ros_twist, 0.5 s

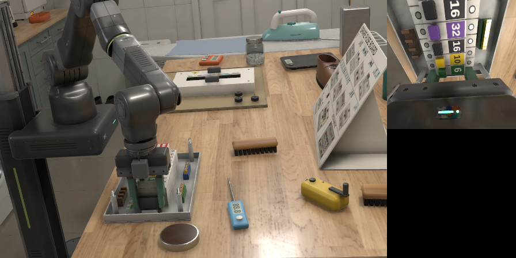R 409 -578 889, 0 -5 -100, 100 0 0, 47. Base. Camera 651 -1546 1460, -12 92 -38, 99 9 -10

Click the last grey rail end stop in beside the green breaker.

twist: {linear: {x: 0.002, y: -0.003, z: 0.039}, angular: {x: 0.00, y: 0.00, z: 0.00}}
gripper: {position: 0.037}
cmd_vel: {linear: {x: 0.000, y: 0.000}, angular: {z: 0.000}}
